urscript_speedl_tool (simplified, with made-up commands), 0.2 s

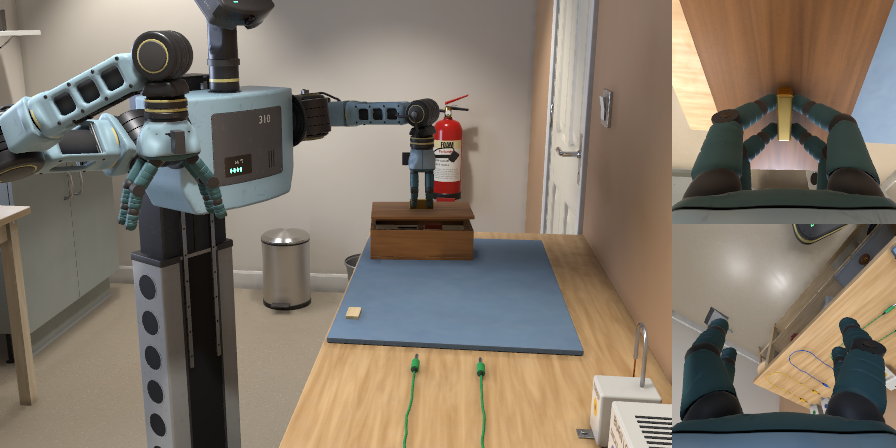R -237 259 1073, 0 100 0, 87 0 50, 112, tips 19 -66 131, 19 66 131, -19 66 131, -19 -66 131. L 211 432 1889, 1 100 0, -7 0 -100, 9, tips 18 13 130, 19 -12 131, -19 -12 131, -19 13 130. Base. Camera 1393, 0 25 97, 100 1 0

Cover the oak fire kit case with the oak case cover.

right: speedl(in_tool([0.000, 0.000, 0.000, 0.00, 0.00, 0.00]), a=5)
right: rq_move(0)
right: set_thumb([0.000, 0.000, 0.000])
right: set_index([0.000, 0.000, 0.000])
right: set_middle([0.000, 0.000, 0.000])
right: set_ring([0.000, 0.000, 0.000])
left: speedl(in_tool([0.002, 0.002, 0.036, 0.00, 0.00, 0.00]), a=5)
left: rq_move(255)
left: set_thumb([0.000, 0.000, 0.000])
left: set_index([0.000, 0.000, 0.000])
left: set_middle([0.000, 0.000, 0.000])
left: set_ring([0.000, 0.000, 0.000])
set_base([0.000, 0.000, 0.00])
